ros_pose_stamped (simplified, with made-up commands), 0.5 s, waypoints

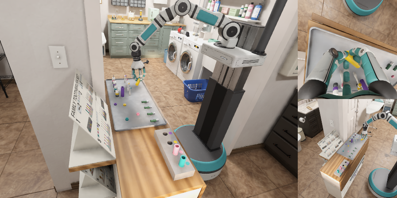R 598 -233 54, -12 18 -98, 61 79 7, 21, tips 0 -9 144, 17 -3 146, 17 16 145, -16 16 145, -16 -2 146. Base. Camera 1023 909 632, -36 -77 -53, -93 37 9
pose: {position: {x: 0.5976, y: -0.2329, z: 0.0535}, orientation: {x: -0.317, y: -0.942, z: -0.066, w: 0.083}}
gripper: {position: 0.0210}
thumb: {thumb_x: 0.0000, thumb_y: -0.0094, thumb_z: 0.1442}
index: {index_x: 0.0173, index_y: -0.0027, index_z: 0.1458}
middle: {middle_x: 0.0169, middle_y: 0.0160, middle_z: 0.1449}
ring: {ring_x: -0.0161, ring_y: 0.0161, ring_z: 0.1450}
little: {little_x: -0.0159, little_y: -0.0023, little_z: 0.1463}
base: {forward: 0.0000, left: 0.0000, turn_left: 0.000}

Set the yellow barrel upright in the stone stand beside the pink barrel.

pose: {position: {x: 0.6113, y: -0.1117, z: 0.0709}, orientation: {x: -0.130, y: -0.981, z: 0.073, w: 0.122}}
gripper: {position: 0.0062}
thumb: {thumb_x: 0.0000, thumb_y: -0.0047, thumb_z: 0.1411}
index: {index_x: 0.0013, index_y: -0.0049, index_z: 0.1378}
middle: {middle_x: 0.0038, middle_y: 0.0149, middle_z: 0.1408}
ring: {ring_x: -0.0032, ring_y: 0.0139, ring_z: 0.1399}
little: {little_x: 0.0022, little_y: -0.0060, little_z: 0.1373}
base: {forward: 0.0002, left: 0.0002, turn_left: 0.000}
